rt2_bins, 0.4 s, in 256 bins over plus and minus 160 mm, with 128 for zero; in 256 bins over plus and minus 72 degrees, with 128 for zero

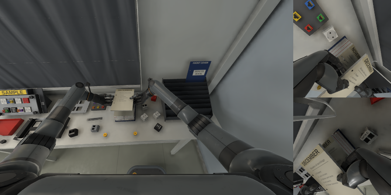R 589 111 147, -19 98 -3, 6 -1 -100, 0, tips 17 39 123, 24 56 124, 6 55 124, -13 53 121. L 593 251 153, 8 -100 6, -11 5 99, 16, tips 17 -31 124, 25 -64 125, 6 -62 125, -14 -63 121. Base. Head 0 50. Camera 127 0 722, 64 0 -77, 0 -100 0

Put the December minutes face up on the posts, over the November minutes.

0 129 128 129 124 126 129 255 128 128 128 128 128 128 128 128 128 128 128 128 129 149 116 134 134 127 213 128 128 128 128 128 128 128 128 128 128 128 128 128 128 128 128 128
